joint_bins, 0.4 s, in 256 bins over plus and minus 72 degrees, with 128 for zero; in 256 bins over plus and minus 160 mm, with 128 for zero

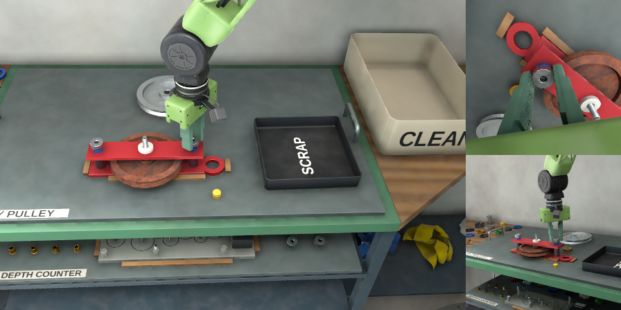R joints -4 46 101 0 33 -163, 874 54 83, 0 0 -100, 22 97 0, 27. Torso joints 658. Camera 567 758 775, 21 -70 -68, -94 -33 4

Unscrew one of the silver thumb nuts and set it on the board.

128 128 128 128 128 128 102 128
